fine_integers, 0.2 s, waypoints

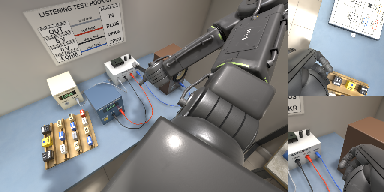R 375 -424 1017, 50 13 -86, 21 -98 -3, 32, tips 13 9 91, 13 70 92, 5 37 62, -8 34 56, -18 33 50. L 481 153 1079, 69 -57 -45, 12 -52 84, 31, tips 12 -9 91, 13 -70 92, 5 -36 62, -8 -34 56, -18 -32 50. Base. Head -53 52. Camera 98 -61 1473, 37 -49 -79, -80 -60 0
37526,-42448,101730,-29384,-2949,-8102,3177,1294,877,9144,1261,6957,9188,476,3671,6217,-841,3391,5563,-1812,3329,4999,48077,15275,107947,20424,5731,7513,3130,1226,-929,9133,1256,-7015,9176,491,-3623,6220,-848,-3355,5553,-1753,-3245,5015,0,0,0,-9274,9079

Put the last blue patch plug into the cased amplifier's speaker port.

done
